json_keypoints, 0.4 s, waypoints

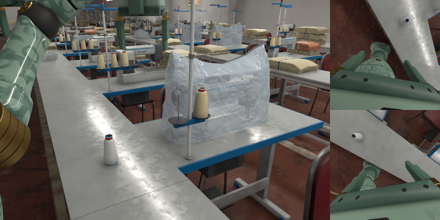R 435 -386 496, 1 0 -100, 0 -100 0, 110. L 409 -17 524, 1 0 -100, 0 -100 0, 110. Camera -205 -643 576, 89 28 -36, 29 -96 -1
{"right": {"points": [433.8, -385.8, 616.4, 434.6, -320.9, 496.4, 434.5, -450.9, 496.5]}, "left": {"points": [407.9, -17.4, 643.8, 409.3, -82.5, 523.8, 408.7, 47.5, 523.7]}}

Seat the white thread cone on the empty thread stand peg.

{"right": {"points": [436.8, -385.5, 630.5, 437.3, -320.6, 510.5, 437.4, -450.6, 510.6]}, "left": {"points": [412.1, -17.7, 657.9, 412.0, -82.6, 537.9, 411.4, 47.4, 538.0]}}
